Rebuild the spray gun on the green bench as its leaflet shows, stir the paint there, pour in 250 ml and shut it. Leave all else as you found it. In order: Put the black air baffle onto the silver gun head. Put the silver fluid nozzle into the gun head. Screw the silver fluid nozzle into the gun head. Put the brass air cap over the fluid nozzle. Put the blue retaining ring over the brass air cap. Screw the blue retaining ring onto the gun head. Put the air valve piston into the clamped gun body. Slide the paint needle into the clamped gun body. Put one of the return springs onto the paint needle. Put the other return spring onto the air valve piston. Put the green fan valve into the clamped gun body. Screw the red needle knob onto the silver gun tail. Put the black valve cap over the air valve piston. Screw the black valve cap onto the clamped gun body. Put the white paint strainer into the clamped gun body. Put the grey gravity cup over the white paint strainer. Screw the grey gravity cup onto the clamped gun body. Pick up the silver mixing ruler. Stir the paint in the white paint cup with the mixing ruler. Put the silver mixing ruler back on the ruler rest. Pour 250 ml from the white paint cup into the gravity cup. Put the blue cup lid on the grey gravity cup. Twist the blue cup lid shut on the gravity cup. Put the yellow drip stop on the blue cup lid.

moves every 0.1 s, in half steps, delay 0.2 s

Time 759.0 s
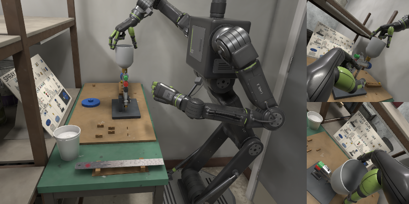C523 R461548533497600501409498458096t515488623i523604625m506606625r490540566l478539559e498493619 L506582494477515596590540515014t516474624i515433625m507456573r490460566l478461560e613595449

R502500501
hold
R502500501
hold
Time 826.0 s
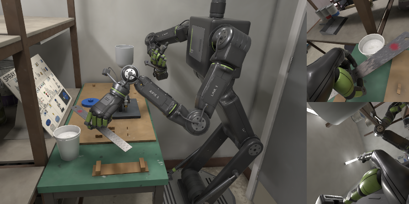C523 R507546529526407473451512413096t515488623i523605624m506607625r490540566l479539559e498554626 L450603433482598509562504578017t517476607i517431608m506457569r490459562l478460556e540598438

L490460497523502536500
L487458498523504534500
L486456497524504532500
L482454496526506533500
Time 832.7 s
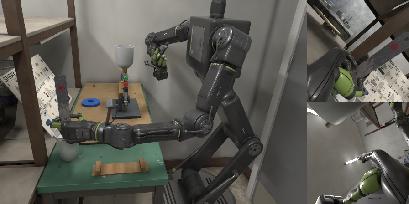C523 R507546528526407473451512413096t515488623i523605624m506607625r490540566l479539559e498554626 L424589423436504576576504564017t517476607i517431608m506457569r490459562l478460556e541597436

L496498527t498497498
L488498530
L481496529
L477496524
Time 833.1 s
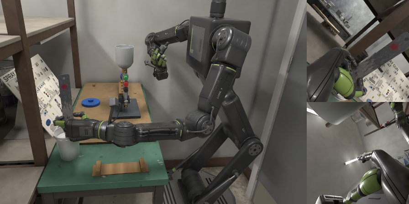C523 R507546529526407473451512413096t515488623i523605624m506607625r490540566l479539559e498554626 L425589428436504576577504564017t516476606i517431608m506457569r490459562l478460556e544599438

L477498515
L480498504t500496498i501507497m500499499r500500498l501500499
L487496491
L495496484t500495498i501509497m500500498l500500498
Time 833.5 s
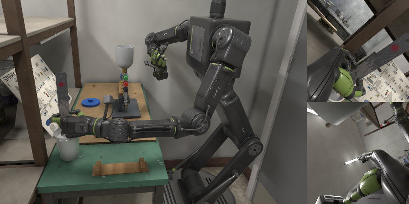C523 R507546529526407473451512413096t515488623i523605624m506607625r490540566l479539559e498554626 L420589432436503576577504564017t516476606i517431608m506457569r490459562l478460556e540598440

L500496487
Lt500494498m500500498r500499498
L503498499
Li502510496m500499498l501499499
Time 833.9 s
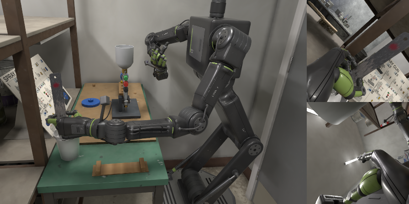C523 R507546529526407473451512413096t515488623i523605624m506607625r490540566l479539559e498554626 L419589429436503576577504564017t516476606i517431608m506456567r490459560l478460554e537596439

L504498497t500493497i502510495
L509498487
L517498475t500491497i502511495m500500499r500499498l500500499
L524496474
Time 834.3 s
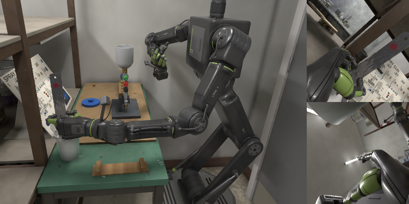C523 R507546529526407473451512413096t515488623i523605624m506607625r490540566l479539559e498554626 L419589429436504576576504564018t517476606i517431608m506455565r490458559l479459553e537596439

L529496478t500490496i502512494m500500498l500499498
L527496486
L524498496
L515498510
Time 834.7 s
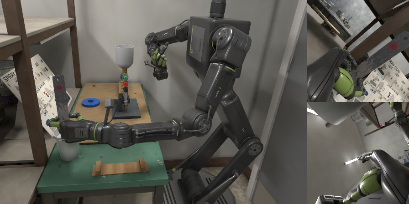C523 R507546528526407473451512413096t515488623i523605624m506607625r490540566l479539559e498554626 L424589423435504576576504564018t517476607i517431608m506455564r490457557l478458551e540597437

L508498520
L497498528
L488498530
L480498528
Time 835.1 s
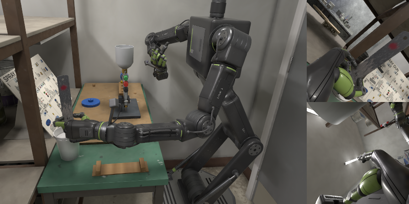C523 R507546529526407473451512413096t515488623i523605624m506607625r490540566l479539559e498554626 L426589426436504576577504564018t517476607i517431608m506455563r490457557l478458551e544599437

L477496524
L477496515
L480498504
L488496492
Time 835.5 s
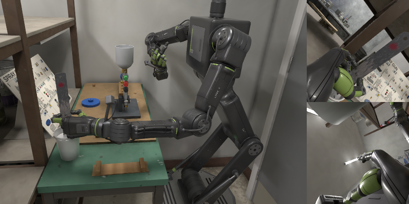C523 R507546529526407473451512413096t515488623i523605624m506607625r490540566l479539559e498554626 L421589431436503576577504564018t516476607i517431608m506455563r490457557l478458551e541598440

L495496482
L506496474
L515498470
L525498472
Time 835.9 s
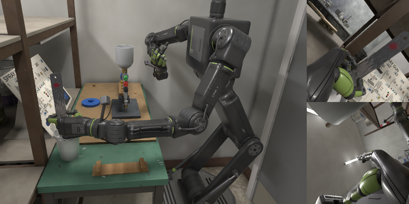C523 R507546529526407473451512413096t515488623i523605624m506607625r490540566l479539559e498554626 L419589429436503576577504564018t517476607i517431608m506455563r490457557l478458551e537597440

L529498478
L527498486
L524498496
L517496511
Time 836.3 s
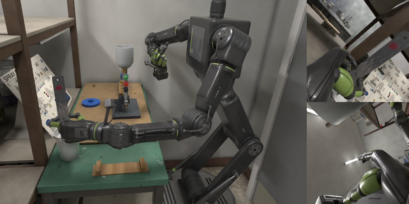C523 R507546528526407473451512413096t515488623i523605624m506607625r490540566l479539559e498554626 L424589424436504576576504564018t517476607i517431608m506455563r490457557l478458551e540597437

L508498520
L496498527
L488498530
L481496529
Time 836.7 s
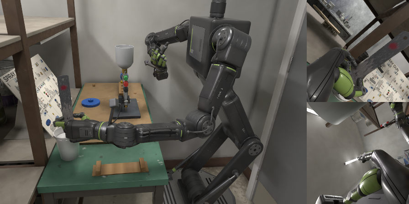C523 R507546529526407473451512413096t515488623i523605624m506607625r490540566l479539559e498554626 L426589426436504576577504564018t517476607i517431608m506455563r490457557l478458551e544599437

L477496524
L476496513
L480498504
L488498492
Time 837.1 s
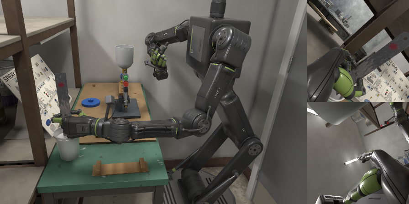C523 R507546529526407473451512413096t515488623i523605624m506607625r490540566l479539559e498554626 L421589431436503576577504564018t516476607i517431608m506455563r490457557l478458551e541598440

L497498483
L506496474
L515496470
L523496471
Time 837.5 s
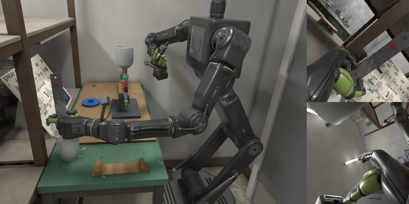C523 R507546529526407473451512413096t515488623i523605624m506607625r490540566l479539559e498554626 L419589429436503576577504564018t517476607i517431608m506455563r490457557l478458551e537597440

L529498478
L529498487
L524498496
L515496510
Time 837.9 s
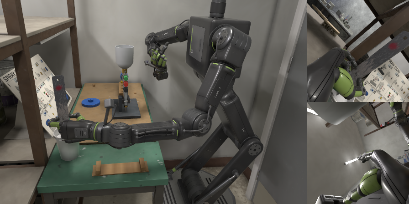C523 R507546528526407473451512413096t515488623i523605624m506607625r490540566l479539559e498554626 L424589424436504576576504564018t517476607i517431608m506455563r490457557l478458551e540597437

L508498520
L497498528
L488498530
L480498528
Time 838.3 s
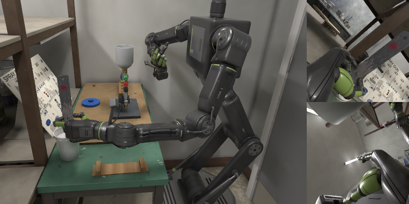C523 R507546529526407473451512413096t515488623i523605624m506607625r490540566l479539559e498554626 L426589426436504576577504564018t517476607i517431608m506455563r490457557l478458551e544599437

L477498524
L478496514
L480496504
L487496491
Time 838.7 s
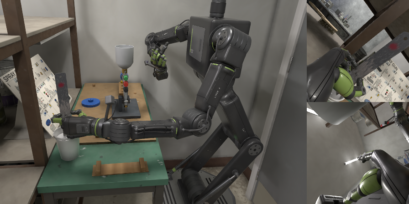C523 R507546529526407473451512413096t515488623i523605624m506607625r490540566l479539559e498554626 L421589431436503576577504564018t516476607i517431608m506455563r490457557l478458551e541598440

L495498482
L506496474
L513498473
L513498482
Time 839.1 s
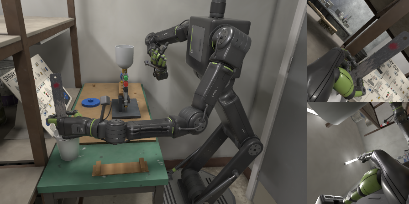C523 R507546529526407473451512413096t515488623i523605624m506607625r490540566l479539559e498554626 L419589429436503576577504564018t517476607i517431608m506455563r490457557l478458551e537597440

hold
hold
hold
hold
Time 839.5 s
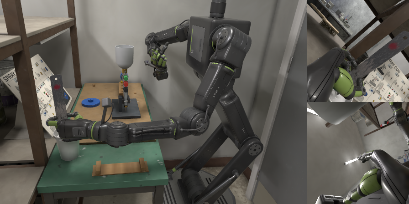C523 R507546528526407473451512413096t515488623i523605624m506607625r490540566l479539559e498554626 L421589426436504576577504564018t517476607i517431608m506455563r490457557l478458551e538596438

L513496491
L524496483
L529498486
L526498497
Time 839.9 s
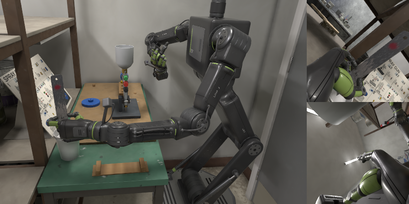C523 R507546529526407473451512413096t515488623i523605624m506607625r490540566l479539559e498554626 L422589425436504576576504564018t517476607i517431608m506455563r490457557l478458551e539597438

L516498508
L507498517
L497498528
L489498530
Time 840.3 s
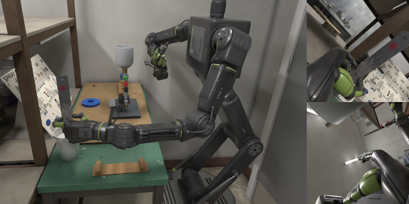C523 R507546528526407473451512413096t515488623i523605624m506607625r490540566l479539559e498554626 L426589425436504576576504564018t517476607i517431608m506455563r490457557l478458551e543598437

L481498529
L475498523
L475496514
L480496504
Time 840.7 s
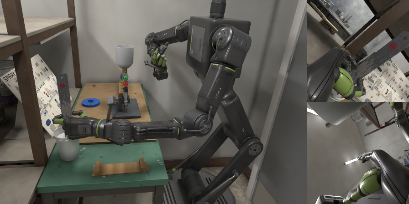C523 R507546529526407473451512413096t515488623i523605624m506607625r490540566l479539559e498554626 L424589430436504576577504564018t517476607i517431608m506455563r490457557l478458551e542599440

L488496492
L497498483
L506496474
L515498470
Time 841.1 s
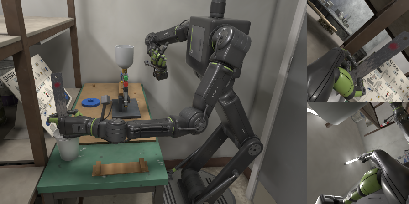C523 R507546529526407473451512413096t515488623i523605624m506607625r490540566l479539559e498554626 L419589431436504577577504564018t517476607i517431608m506455563r490457557l478458551e538597440

L523498471
L529498478
L529496487e524506487
L524498496e522508491
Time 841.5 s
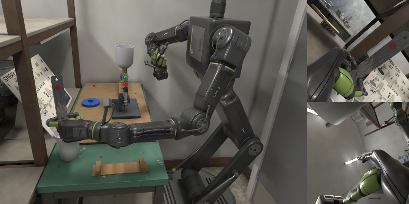C523 R507546529526407473451512413096t515488623i523605624m506607625r490540566l479539559e498554626 L422589424436504576576504564018t517476607i517431608m506455563r490457557l478458551e539597438

L515496510e515508501
L508498520e509506509
L497498528t500491497i503513493r500500499e501504512
L488498530
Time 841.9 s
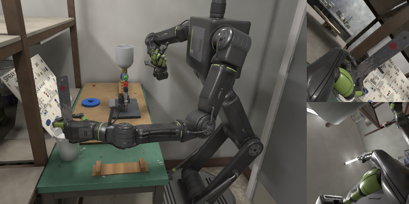C523 R507546528526407473451512413096t515488623i523605624m506607625r490540566l479539559e498554626 L426589425436504576577504564018t517476607i517431608m506455563r490457557l478458551e543598436

L480498528
L478496522
L478496514
L479498505
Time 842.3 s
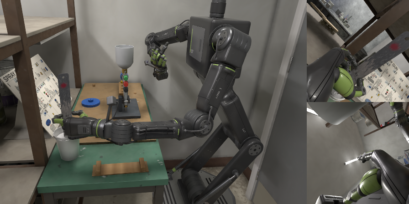C523 R507546529526407473451512413096t515488623i523605624m506607625r490540566l479539559e498554626 L423589430436503576577504564018t517476607i518432608m506455563r490457556l478458551e542599439

L486498493
L495496482
L507496472
L517496470
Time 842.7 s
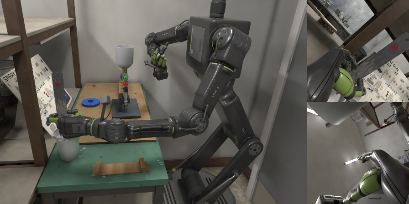C523 R507546529526407473451512413096t515488623i523605624m506607625r490540566l479539559e498554626 L419589430436504576577504564018t517476607i518432608m506455563r490457556l478458551e538597440

L525498472
L529498478
L527498486
L524496496t500490496i501512495
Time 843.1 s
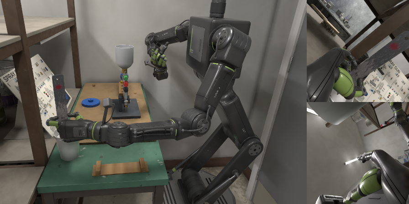C523 R507546529526407473451512413096t515488623i523605624m506607625r490540566l479539559e498554626 L422589425436504576576504564018t517476607i518432608m506455563r490457556l478458551e539597437

L516496508
L508498520
L497498528
L488498530
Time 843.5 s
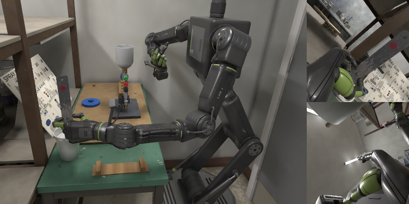C523 R507546528526407473451512413096t515488623i523605624m506607625r490540566l479539559e498554626 L426589424436504576576504564018t517476607i517432608m506455563r490457556l478458551e543598436

L480498528
L477498524
L477496515
L479498505
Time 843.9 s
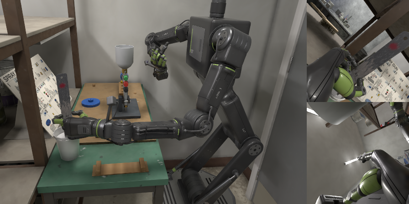C523 R507546529526407473451512413096t515488623i523605624m506607625r490540566l479539559e498554626 L423589430436503576577504564018t517476607i517432608m506455563r490457556l478458551e542599439

L488496492
L497498483
L506496474
L514496471
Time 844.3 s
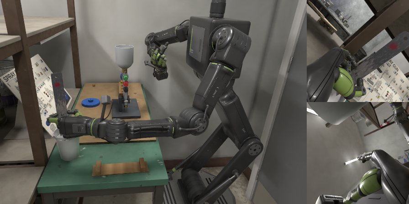C523 R507546529526407473451512413096t515488623i523605624m506607625r490540566l479539559e498554626 L419589431436504577577504564018t517476607i517432608m506455563r490457556l478458551e538597440

L512496479
hold
hold
hold
